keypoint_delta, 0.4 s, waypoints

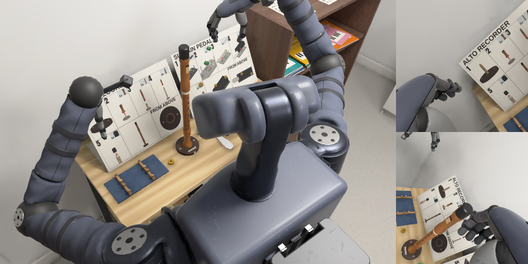R 87 540 864, -1 100 2, -100 -1 9, 56, tips 15 11 124, 21 82 125, 4 82 125, -12 82 121, -27 84 109. L -292 677 647, 0 100 0, 55 0 -83, 96, tips 15 12 123, 21 -106 124, 4 -106 125, -13 -107 122, -28 -104 102. Camera 1813, 0 74 67, 100 0 0

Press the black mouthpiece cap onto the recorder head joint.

R514498498497500500506501499i500500500m501500499r500500500l500500500 L499500500
